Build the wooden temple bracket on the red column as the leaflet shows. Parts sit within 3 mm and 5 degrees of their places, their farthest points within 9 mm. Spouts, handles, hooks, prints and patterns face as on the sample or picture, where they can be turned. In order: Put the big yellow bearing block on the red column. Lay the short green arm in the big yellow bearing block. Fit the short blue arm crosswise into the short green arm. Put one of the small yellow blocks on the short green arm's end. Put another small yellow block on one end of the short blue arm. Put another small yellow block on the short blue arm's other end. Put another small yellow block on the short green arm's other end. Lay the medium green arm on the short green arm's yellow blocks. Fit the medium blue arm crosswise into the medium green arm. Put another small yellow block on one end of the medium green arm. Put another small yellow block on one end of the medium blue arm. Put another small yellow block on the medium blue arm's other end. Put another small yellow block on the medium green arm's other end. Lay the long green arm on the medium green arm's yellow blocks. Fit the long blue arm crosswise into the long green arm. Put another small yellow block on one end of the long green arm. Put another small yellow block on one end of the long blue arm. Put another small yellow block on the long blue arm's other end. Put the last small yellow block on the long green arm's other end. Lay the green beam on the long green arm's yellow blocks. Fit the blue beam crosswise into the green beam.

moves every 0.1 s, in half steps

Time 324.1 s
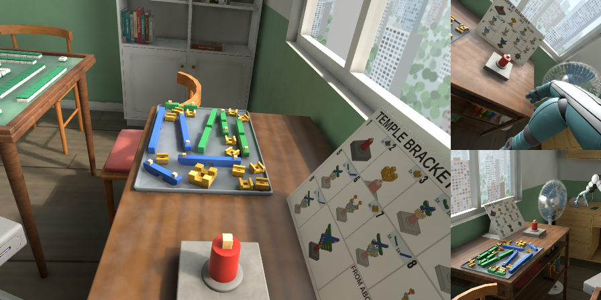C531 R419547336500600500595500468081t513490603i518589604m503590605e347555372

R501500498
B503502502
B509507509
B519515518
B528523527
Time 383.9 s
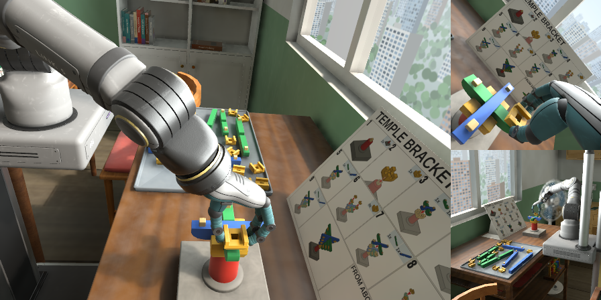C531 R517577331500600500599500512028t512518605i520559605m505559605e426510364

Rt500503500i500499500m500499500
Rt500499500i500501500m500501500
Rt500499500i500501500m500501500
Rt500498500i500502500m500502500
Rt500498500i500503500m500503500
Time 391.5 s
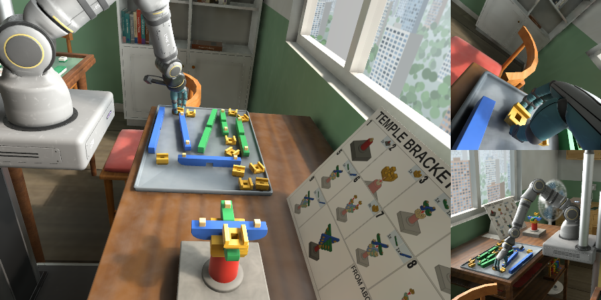C531 R475614514500600501530499595028t513520604i520560605m506560605e456505442

R503414488500514500500t501511498
R506392478500526500500i500494499
R513380459500536500500
R517380440500542500500
R524394416500546500500
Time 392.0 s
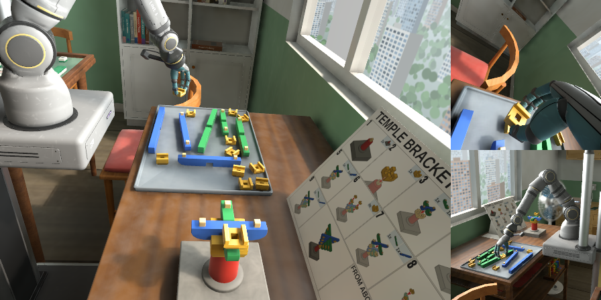C531 R477592508500600501547499588028t513519605i520559605m506560605e440489437

R529408399499550502500
R534428383499554502500
R537442373500556500500
R539458367500558500500
R541470364500560500500
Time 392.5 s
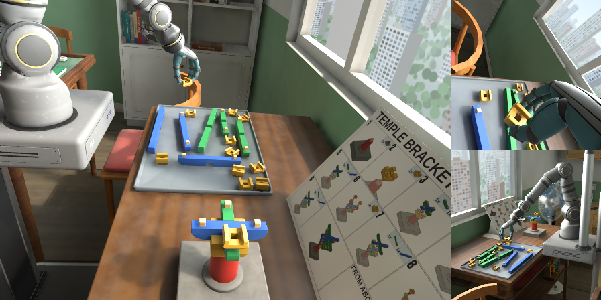C531 R483577487500600501575499566028t513519605i520559605m506560605e419479427

R543480360499562502500
R545484360497562501500
R544486361498564499500
R543486360498564499500
R543486360498566499500
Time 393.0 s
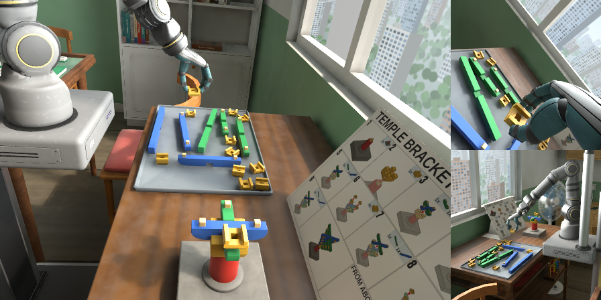C531 R491573459500600501596500527028t513519605i520559605m506560605e412478417

R543486360497566501500
R543486360497566501500
R542486362497566501500
R540486361497566501500
R540486361498566499500
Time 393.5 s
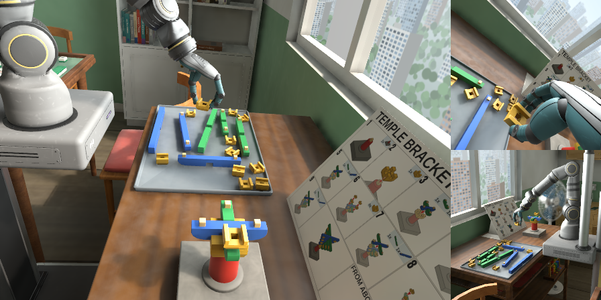C531 R501570427500600501596500474028t513519605i520559605m506560605e412478416

R542486362498566499500
R542486362498566499500t502512497m499495499
R542486362497564501500
R541486364497562501500e563510523
R541488364497560501500
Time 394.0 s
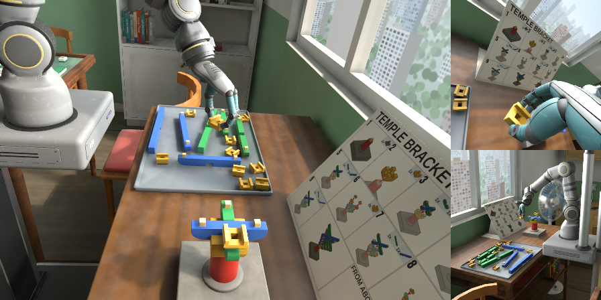C531 R509567397500600501573500432028t514520604i520560605m505560605e422479419

R541486364498558499500
R542488362498556499500
R541488364498554499500
R541492364498552499500
R540496366498550499500
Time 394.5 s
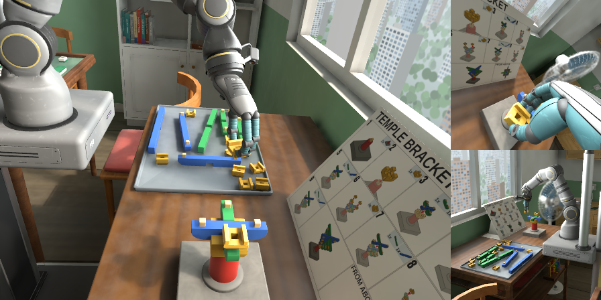C531 R517565371501600500542500409028t514520604i520560605m505560605e440486421

R538506369498546499500
R534514379500540500500
R528526405500532500500
R521534433498522499500
R511528465498512499500
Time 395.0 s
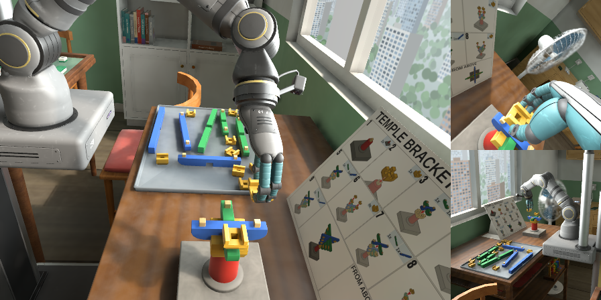C531 R525568345500600500511500401028t514520604i520560605m505560605e457499413

R505514484498506499500
hold
hold
Rt500511498
hold
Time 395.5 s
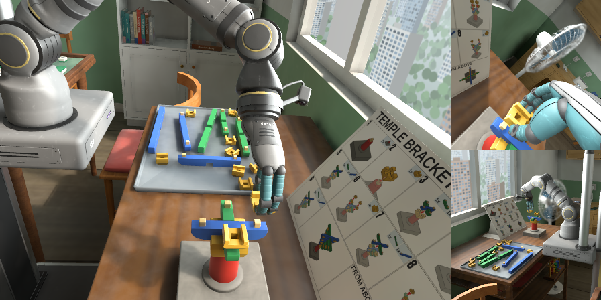C531 R526570343500600499508499400028t514520605i520560605m505560605e459501412

hold
R499514502498498499500
R497528501497498501500
R497536501
R498532499
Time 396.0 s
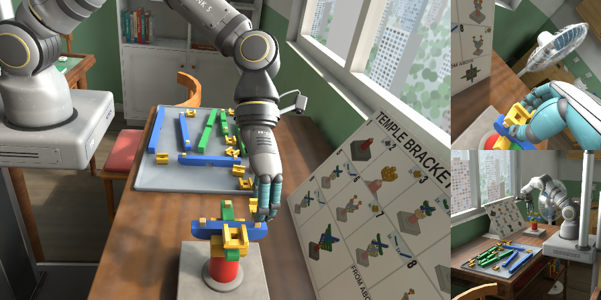C531 R525574343500600498509498400028t513520605i520560605m505560605e459502412

R498524499
R500516500
R500510500
R500506500
R500504500
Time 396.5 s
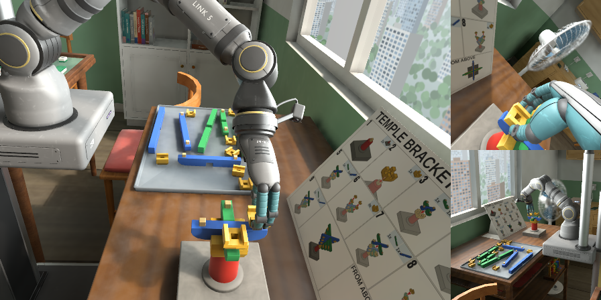C531 R525577343500600498509498400028t513520605i520560605m505560605e460503412

hold
hold
R500502500500502500500
R501500498500504500500t500508498i499495499m500496499
Rt500503500i500498500m500499500
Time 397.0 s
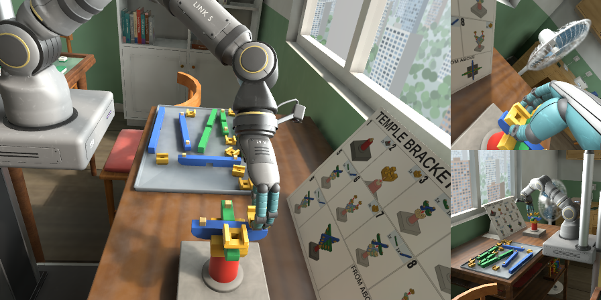C531 R525577343500600498507498400028t513519605i520560605m505560605e461503412

Rt500499500i500501500m500501500
Rt500499500i500502500m500501500
R500500500t500499500i500502500m500502500
Rt500498500i500503500m500503500
Rt500495500i500504500m500505500
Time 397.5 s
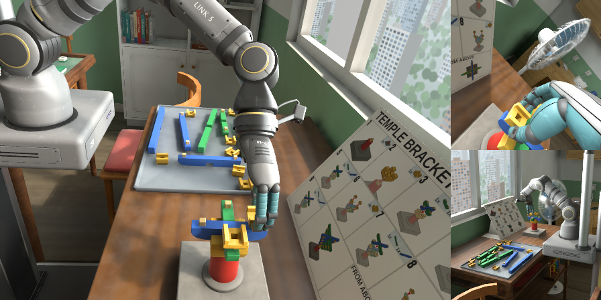C531 R525577343500600498507498400034t513517605i520563605m505563606e461503412

Rt500496500i500503500m500503500
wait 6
R498500499
hold
hold
R500500500
hold
hold
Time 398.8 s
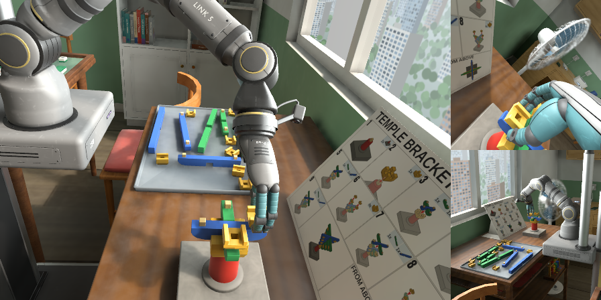C531 R525577343500600498507498400039t513513605i520565605m505565606e461503413

R501478503
R502460513500502500500t500499500i500501500m500501500
R510456543497504501500
R518470580496508500500
R525496607493512500500
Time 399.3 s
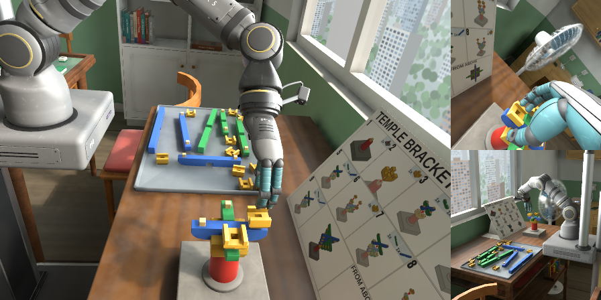C531 R527571351500600497504497400041t513513605i520566605m505566606e459501416

R527518620493516500500
R527536625492516502500
R528544623493514500500
R528548623495510501500
R527552620
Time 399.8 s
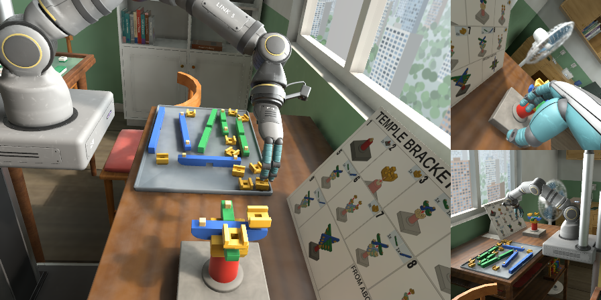C531 R533579377499600491494491401041t513513605i520566605m505566606e462506430

R526554617
R524556616
R525560615
R525564615
R524568605
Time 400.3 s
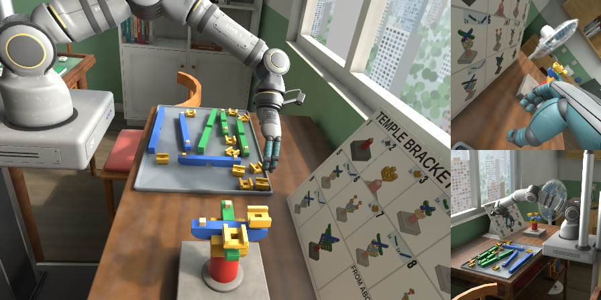C531 R538592403499600491494491401041t513513605i520566605m505566606e465517440

R520570593501500498500
R515564569
R509554545
R506536522
hold
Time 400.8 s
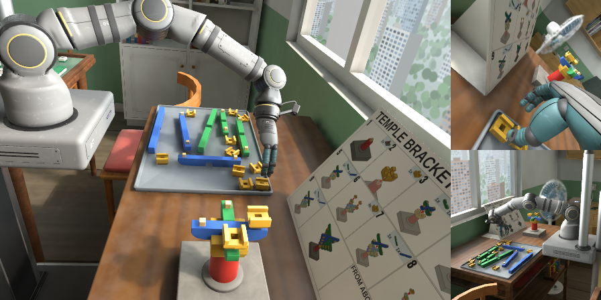C531 R541604415499600491494491401041t513513605i520566605m505566606e468528444

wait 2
R499498497
R499502497
R498518499500498500500
R497536498500496500500
R497548498
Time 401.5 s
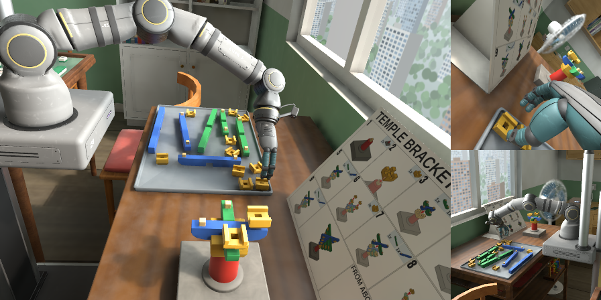C531 R541606415499600491494491401041t513513605i520566605m505566606e468530444

R498550499t500504500i500497500m500497500
R498540499t500506500i500495500m500494500
R501528498i500495500
R501514498t500506500i500494500m500494500
Rt500505500i500494500m500494500
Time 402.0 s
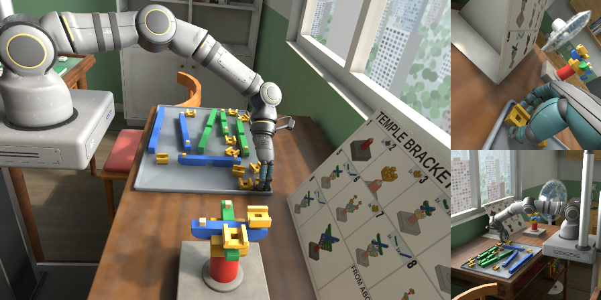C531 R540614415499600491495491401031t513517605i520561605m505561606e469535443

Rt500501500i500499500m500499500
Rt500506498i499498499m500498498
Rt501510498i499496499m500496498
R498498499t501512497i499494499m500494498
R498480496
R494460487
R485438463
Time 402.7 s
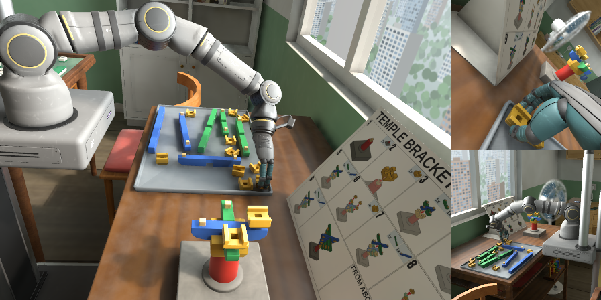C531 R540613415500600491495491401028t513519604i520560606m505559605e468533444

R471430439
R461426417
R454426405
R450428399
R449432398
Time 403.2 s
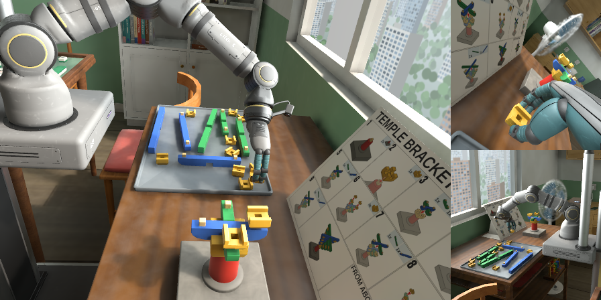C531 R533598400500600491496491400028t513519604i520560606m505559605e463515442

R450434396
R450436396
R448436395
R448436395499498502500
R448436395499494502500
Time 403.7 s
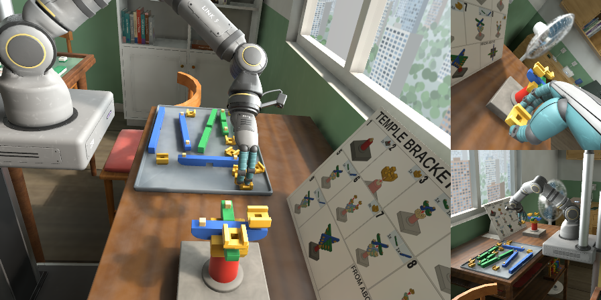C531 R521583376500600491496491400028t513519604i520560606m505559605e457502434

R448438395500492500500
R449440393500490500500
R449446393500490500500
R451454394499490502500
R452464400497490501500
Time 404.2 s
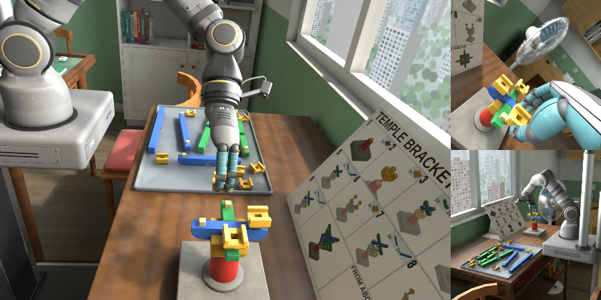C531 R510571353500600491503491400028t513519604i520560606m505559605e450492424

R460486418
R471504443500494500500
R485512470
R494508487
hold
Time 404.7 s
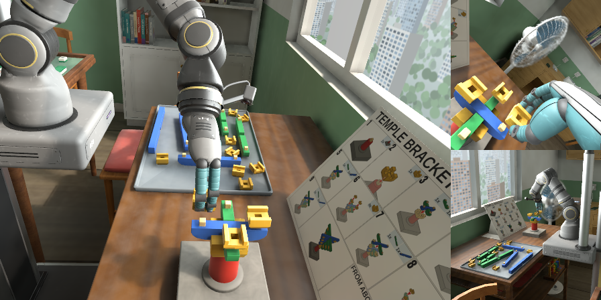C531 R505570341500600491507491401028t513519604i520560606m505559605e448491419

hold
hold
R500516500499500497500
R500530500500500496500
R499536502
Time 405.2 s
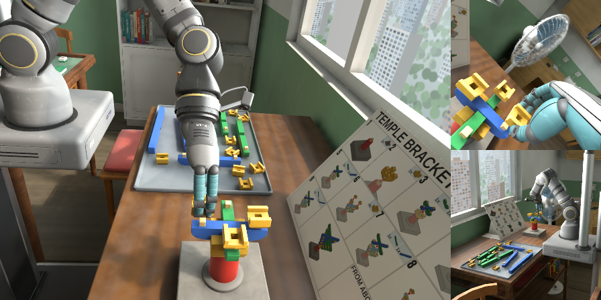C531 R504572341501600491507491401028t513519604i520560606m505559605e449492420

R500532500
R500522500
R500516500
R500510500
R500506500
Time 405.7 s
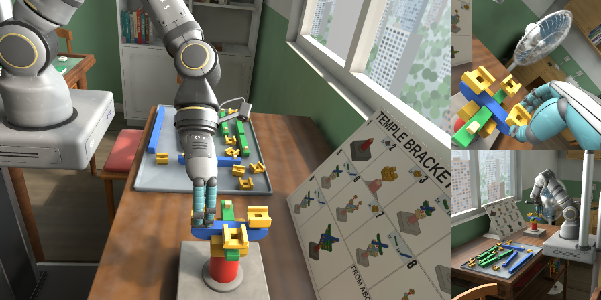C531 R504577341502600491507491401028t513519604i520560606m505559605e451493420

hold
hold
R501502498
hold
R503502499499500502500
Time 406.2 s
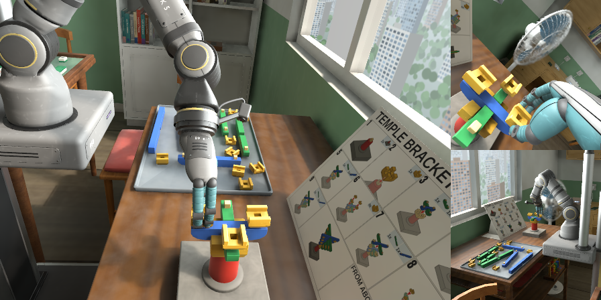C531 R504578341502600491507491401028t513519604i520559606m505559605e452494420

R503502499497502505500t500509499i500495499m500495499
Rt500503500i500498500m500498500
Rt500499500i500501500m500501500
Ri500502500
R500500500t501499500i500502500m500502500
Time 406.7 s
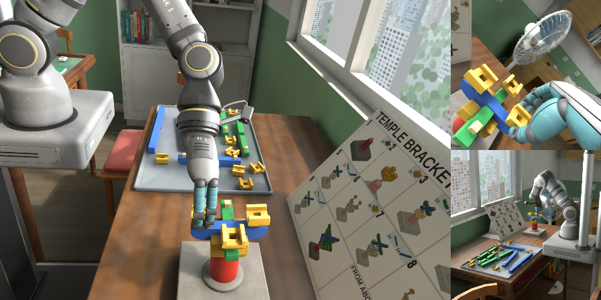C531 R505578341500599490506490401031t512517605i520561606m505561605e453495420

Rt500498500i500503500m500503500
Rt500496500i500504500m500504500
Ri500504500
Rt500498500
hold
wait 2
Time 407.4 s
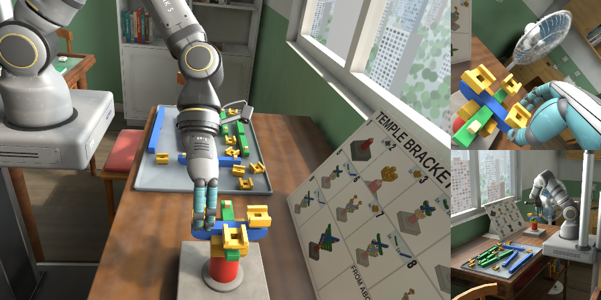C531 R504578341500599490506490401039t513514605i520566606m505565606e453494420

R501478503
R500458512500498500500t500499500m500501500
R496448542502492501500e450462510
R491456578502484501500
R489474610502478501500
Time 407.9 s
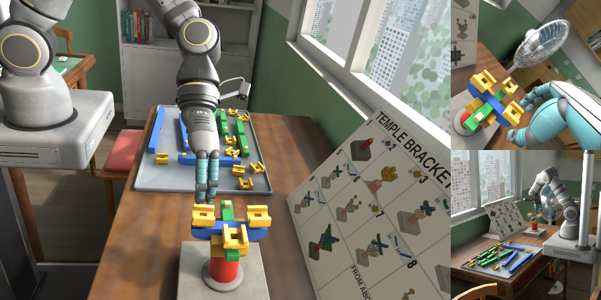C531 R504571347500600490511490401040t512513605i520566606m505566606e446489422

R487492625502474501500
R487508629502472501500
R487518629502470501500
R487524629503468502500
R487526629503468502500
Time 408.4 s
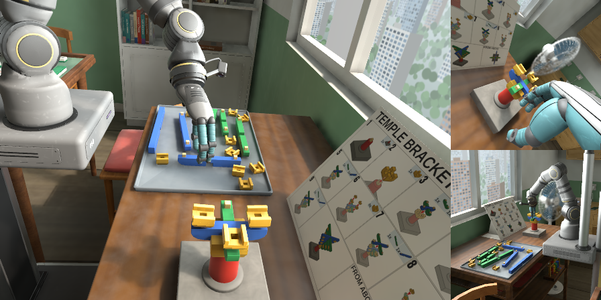C531 R501572375502600491531491405040t512513605i520566606m505566606e430482427

R487528629503466502500
R488528630503466502500
R488530630503464502500
R488528627503462502500
R488528627503462502500
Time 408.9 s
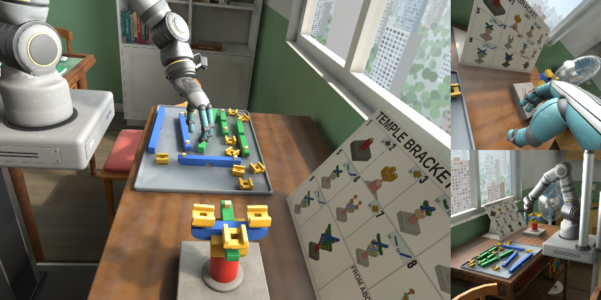C531 R498578406503600494557493418040t512513605i520566606m505566606e422480427

R488528627503462502500
R487530629503462502500
R488530630503460502500
R488528630503460502500
R488528630503460502500
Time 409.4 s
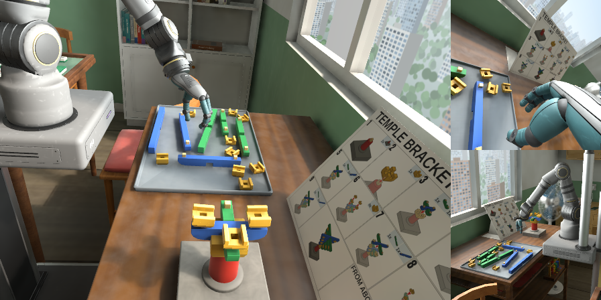C531 R495585434503600496578495438040t512513605i520566606m505566606e421481432

R488528627503460502500
R488528627503462502500
R488528627503462502500
R490528628502462504500
R488530627501464503500
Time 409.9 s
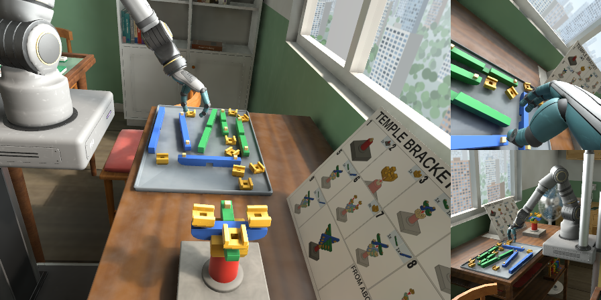C531 R492591462502600498593497463040t512513605i520566606m505566606e421485444

R488530627501464503500
R487530629502466501500
R488528630503466502500
R488528627503468502500
R489530626502470504500
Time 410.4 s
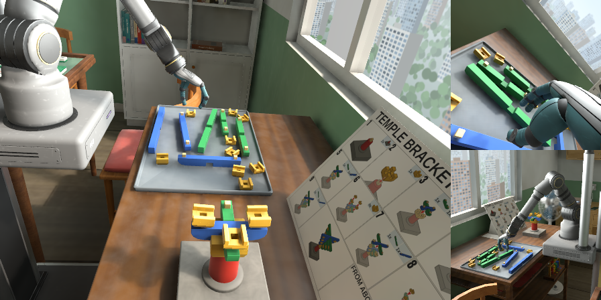C531 R489597488501600499599499485040t512513605i520566606m505566606e422492456

R489530621501472503500
R490530615502476501500
R491528594502480501500
R494526569502486501500
R498516538
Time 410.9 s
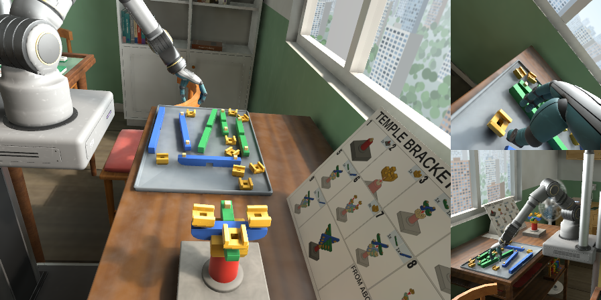C531 R487603511500600499600500502040t512513605i520566606m505566606e425501465

hold
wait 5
R502498497
hold
hold
R501516494500498500500
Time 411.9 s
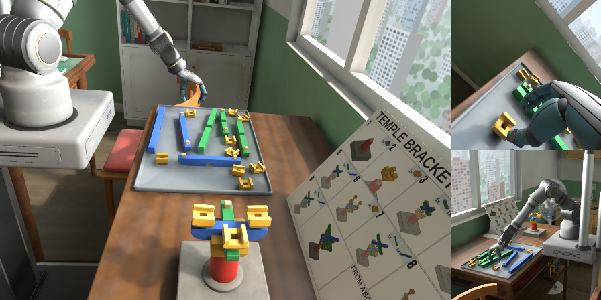C531 R487604513500600500600500503040t512513605i520566606m505566606e425502466

R501534494
R501548494
R502550497t500503500i500496500m500497500
R501540498t500506500i500494500m500494500
R501528498i500494500
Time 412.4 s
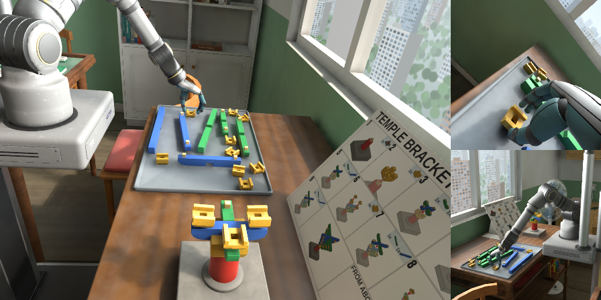C531 R487613512500600499600500504033t513516605i520561606m505562606e425507470

Rt500505500i500494500m500494500
Rt500502500i500493500m500494500
Ri500498499m500499499
Rt501508499i499498499m500499499
Rt501513497i499497498m500498498
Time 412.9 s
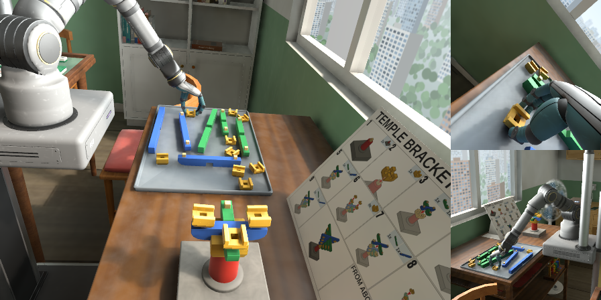C531 R487615512500600500600500504029t513518605i520559605m505559605e425509471

R501496498t501513497i499495499m500496499
R502478497t501512497i499493498m500494498
R501454494
R507424481i499492499
R513406461i499493499
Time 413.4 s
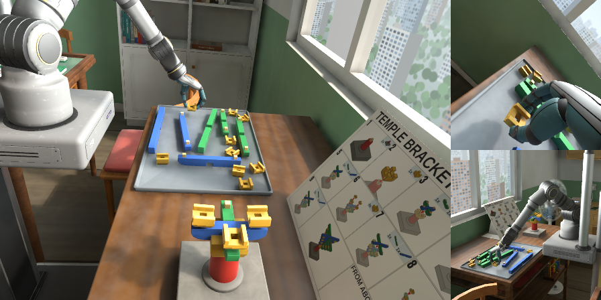C531 R487606511500600500600500504028t513519604i520558605m506559605e425504468

R524404435
R533412413
R538426395500500500500
R541440387
R544452382
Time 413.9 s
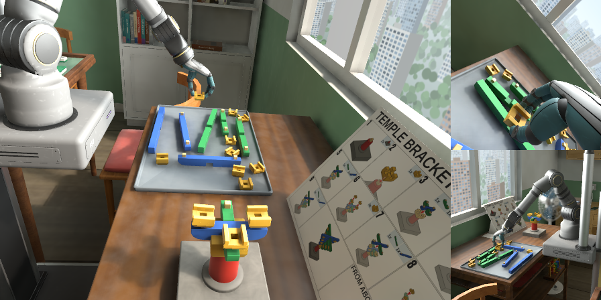C531 R495589491500600500600500504028t513519604i520558606m506559605e425490452

R544460377
R546466374
R544472373
R542476374
R540476373
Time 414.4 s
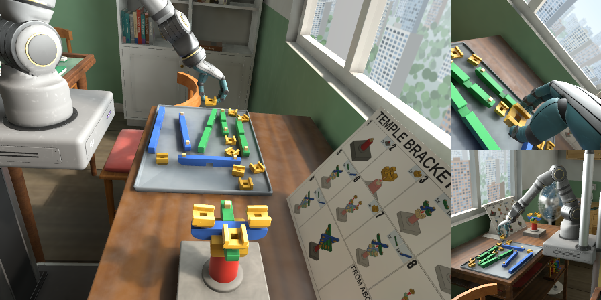C531 R504583465500600500600500504028t513519604i520558606m506559605e426483437

R538476372
R535476370
R532476370
R528474370
R525474371
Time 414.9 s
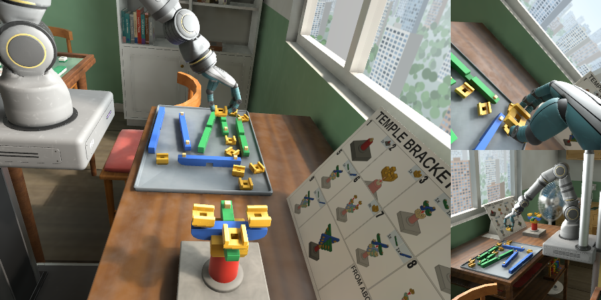C531 R511577438500600500600500504028t513519604i520558606m506559605e426481424

R521474369
R520476368
R516476366
R512476365500498500500
R508476363
